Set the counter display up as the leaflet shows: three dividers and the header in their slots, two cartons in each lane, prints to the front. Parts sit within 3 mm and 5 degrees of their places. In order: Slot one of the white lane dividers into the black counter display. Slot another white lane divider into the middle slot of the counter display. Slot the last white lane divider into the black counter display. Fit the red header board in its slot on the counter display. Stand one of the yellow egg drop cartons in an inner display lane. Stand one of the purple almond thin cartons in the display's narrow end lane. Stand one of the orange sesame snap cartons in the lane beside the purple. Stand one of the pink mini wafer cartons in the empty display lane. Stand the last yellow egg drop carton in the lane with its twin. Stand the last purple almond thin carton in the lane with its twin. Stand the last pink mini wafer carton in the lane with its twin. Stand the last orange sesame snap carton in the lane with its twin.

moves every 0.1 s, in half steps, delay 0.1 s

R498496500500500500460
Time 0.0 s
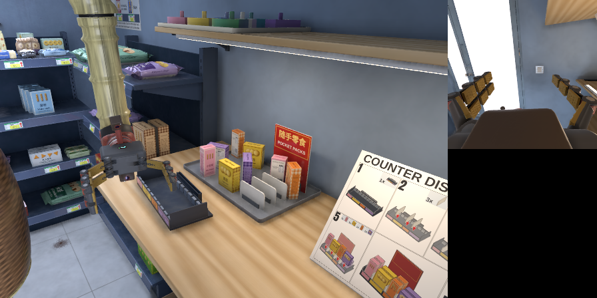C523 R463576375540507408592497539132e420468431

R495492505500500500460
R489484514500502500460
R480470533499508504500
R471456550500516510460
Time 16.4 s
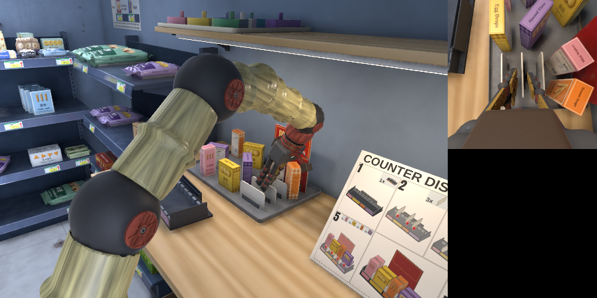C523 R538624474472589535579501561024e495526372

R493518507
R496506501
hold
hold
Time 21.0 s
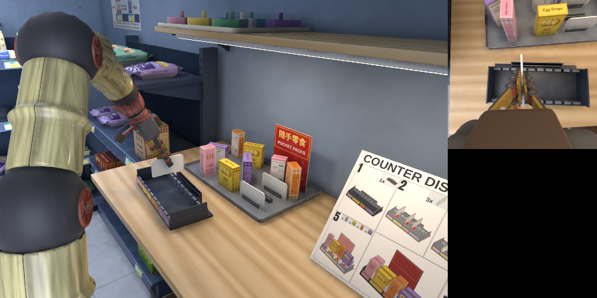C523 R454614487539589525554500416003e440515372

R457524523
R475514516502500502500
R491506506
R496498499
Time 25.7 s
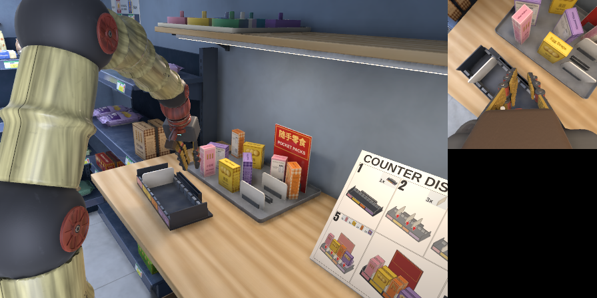C523 R480608476508590542599499484024e455505351

R552500483499462504500
R556500483499460504500
R562502482499456504500
R571504480500450502500
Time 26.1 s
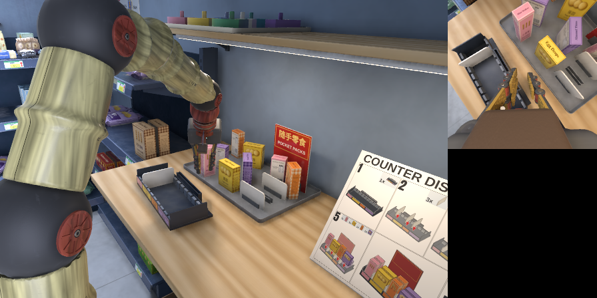C523 R490609473495591542600502508024e460506351

R585504476498444500500
R598506473498440500500
R608508472498444498500
R611510471501454496500
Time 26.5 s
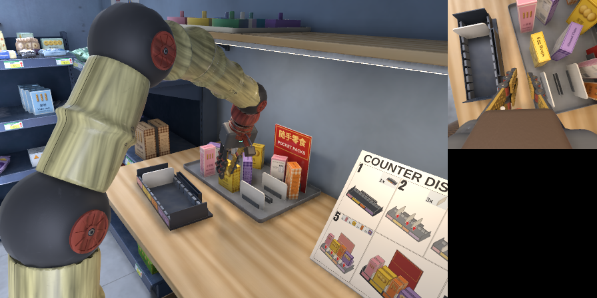C523 R508610468479591536589503546024e471510357

R598506473501470496500
R581504476501486496500
R558502482
R537502488
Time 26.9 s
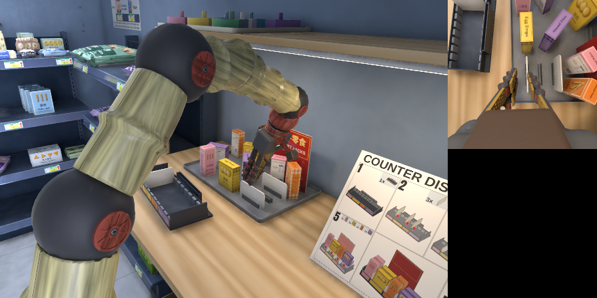C523 R529613463474591532579501561024e485517362

R517498495500500498500
hold
hold
hold
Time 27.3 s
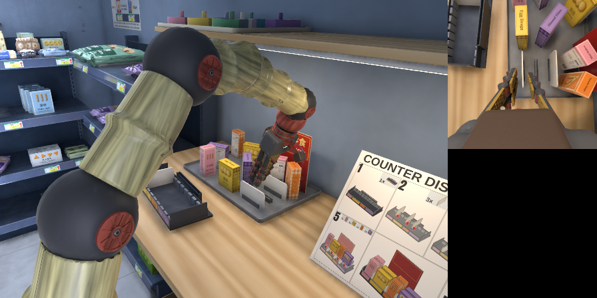C523 R531613463475591532579501561024e486517362

R496508501
R493522507
R488540512
R485550518
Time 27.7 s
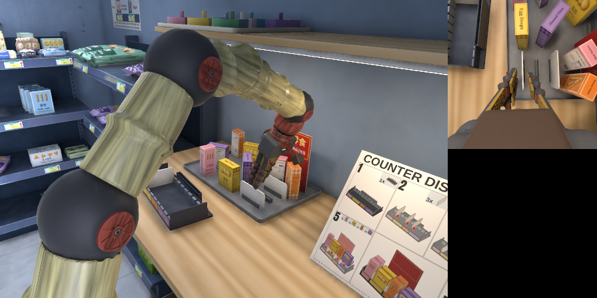C523 R530616464475591532579501561024e486518363

R483552517
R485544514
R490530508
R495518505
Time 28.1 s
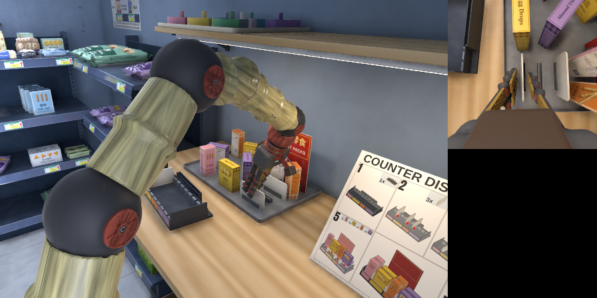C523 R527627468475591531579501562024e487522368

R498506502
hold
Re505498507
R498496498500502500476
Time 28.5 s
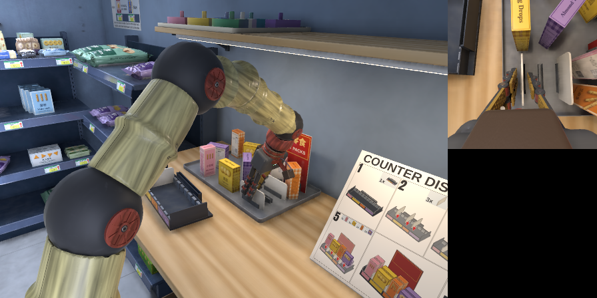C523 R527629469475591532579501561024e487522369

hold
hold
R501496496
hold
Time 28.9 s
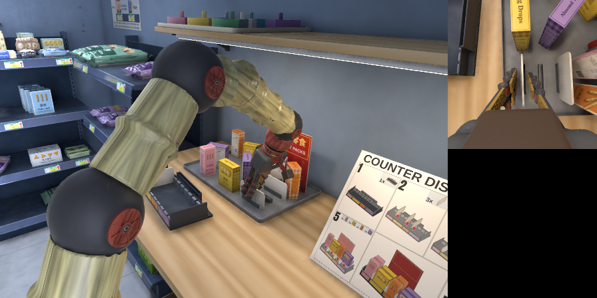C523 R526629469475591532579501561023e487522369

hold
hold
hold
hold
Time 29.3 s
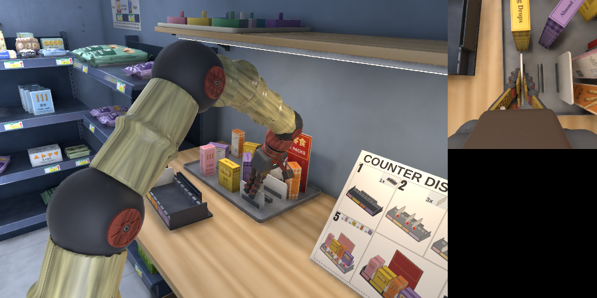C523 R527629469475591532579501561003e487522369

hold
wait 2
R500482498
R498466498
R495444495
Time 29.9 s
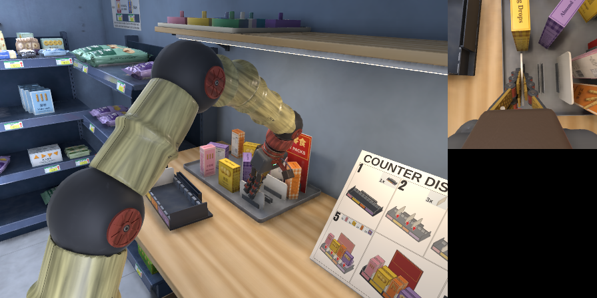C523 R527628469475591532579501561003e487521369

R487434494
R471432491500504500500
R453440488500510502500
R443454488500522502500
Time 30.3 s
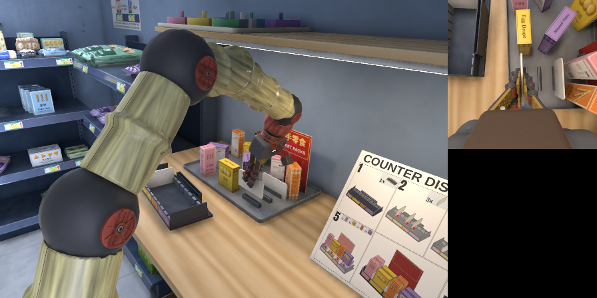C523 R522615468476591532581501559003e481515363

R443466490500534500500
R448478495498540500500
R456484496500540500500
R460488499500540500500
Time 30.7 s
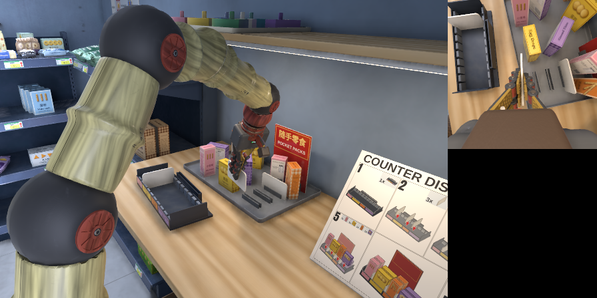C523 R511609467484592537592501538003e471509355

R460490497500540500500
R458490499500540500500
R458490499502540500500
R457492501502540500500
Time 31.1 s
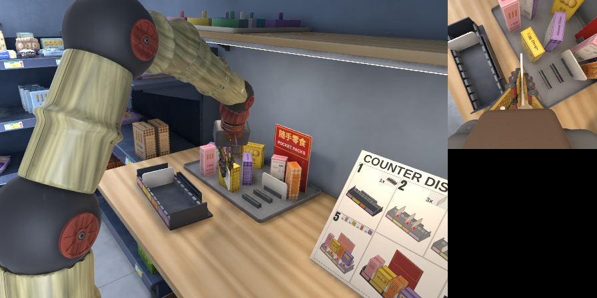C523 R504608467494592540599500514003e465507351

R458494499500540500500
R457494501500540500500
R457494501500540500500
R457494501500540500500
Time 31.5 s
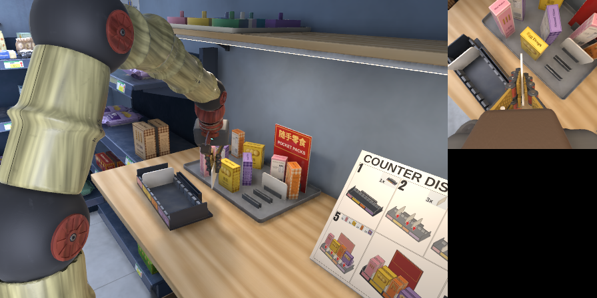C523 R495608468506591540599500486003e459505348

R455496500500540500500
R455498500502540500500
R457500501502540500500
R457500503502540500500
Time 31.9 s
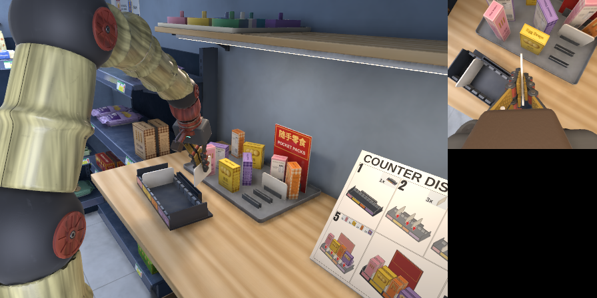C523 R485608469519591537589499455003e454504348

R457500503500540502500
R455504502500540500500
R455506502500540500500
R446510505502540500500
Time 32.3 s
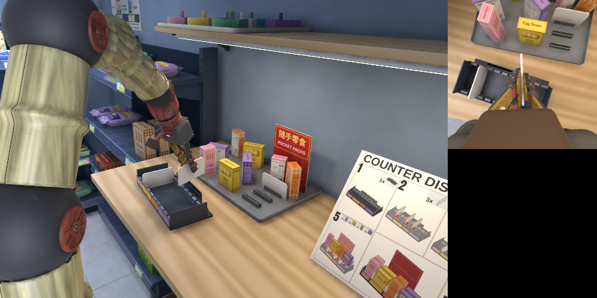C523 R476609470529591530573499432003e450506352

R440518506502540502500
R438528507500530502500
R439534510500520502500
R454530508
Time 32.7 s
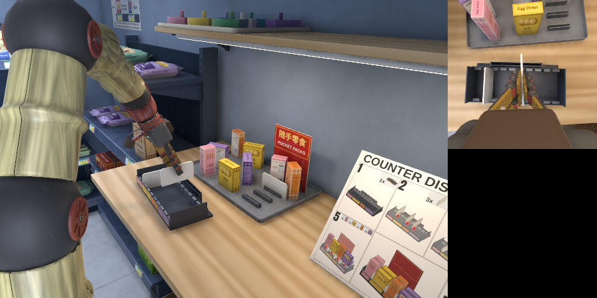C523 R464614472535591522555500416003e445509360

R471520503
R488506500500500502500
hold
R500496498
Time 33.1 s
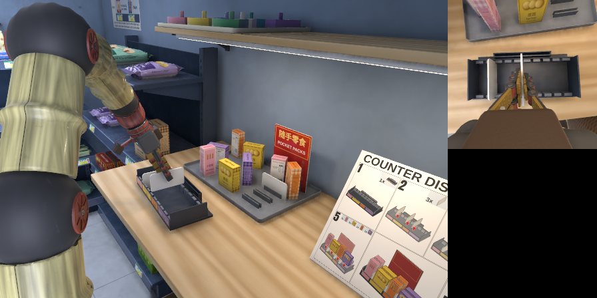C523 R459618473535591522552500415003e444511362

hold
hold
R502502498
R502508498
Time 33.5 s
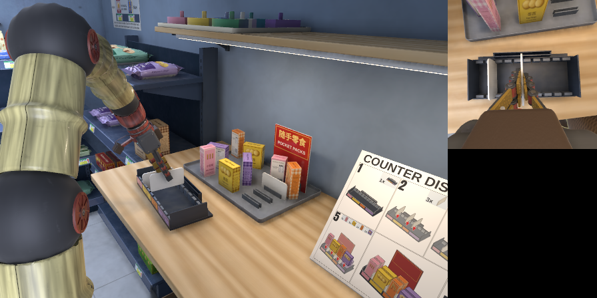C523 R459618473535591521552500415003e444511363

R504514499
R502512498
R500514498
R498514498
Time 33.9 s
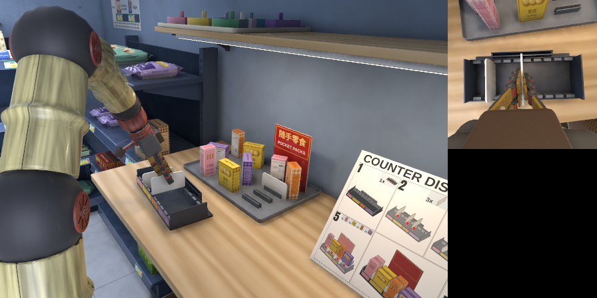C523 R460622473535591521552500415003e444512364

R501520496
R501524496
R501522496502500500500
R498514498
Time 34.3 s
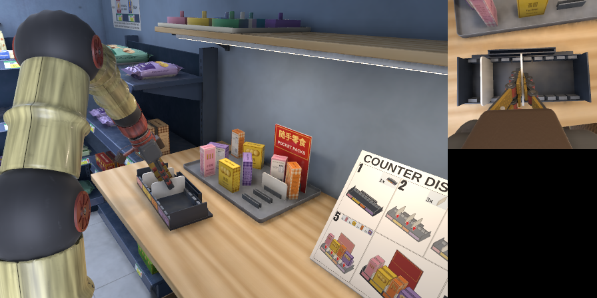C523 R460626473535591521552500415003e444513366

R498504498
hold
hold
R501500496500500500511
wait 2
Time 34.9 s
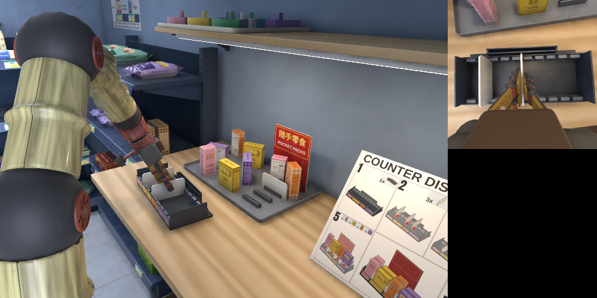C523 R459628473535591522552500415003e443513366

hold
R500496498
hold
R497486495
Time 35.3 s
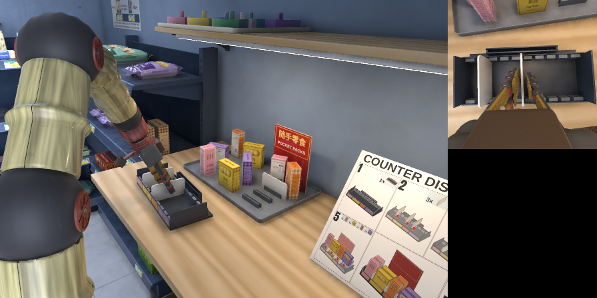C523 R460628473535591522552500415017e443513366

R491474492
R484452489
R475432483
R479424482
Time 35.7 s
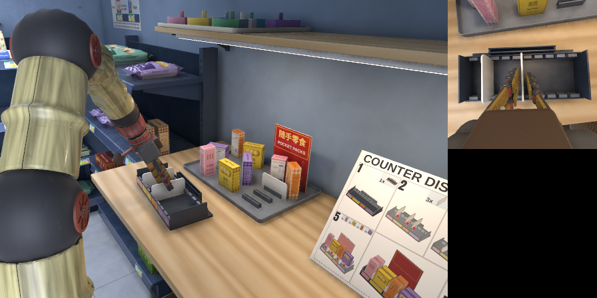C523 R458624472535591522552500415017e443512364

R493432484
R519446493498496500500
R547458500496488499500
R564470505494476499500
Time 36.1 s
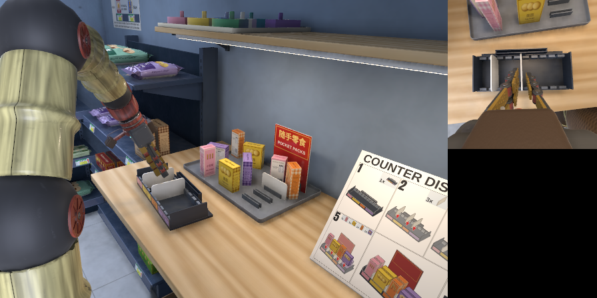C523 R456610470535591522553500415017e443508357

R568480506492468499500
R562488505492462499500
R556490506492460497500
R554494505494460497500
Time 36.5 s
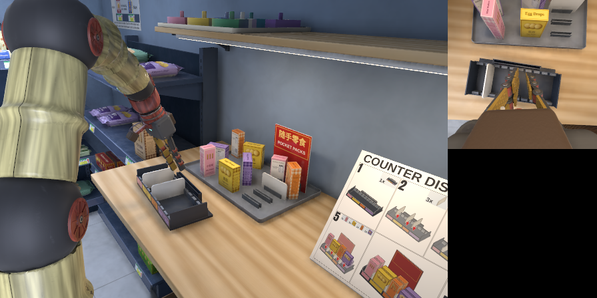C523 R471607472529592524572495431017e449507355

R556496506494460499500
R558498506496460499500
R557496508498460500500
R556498506498460500500
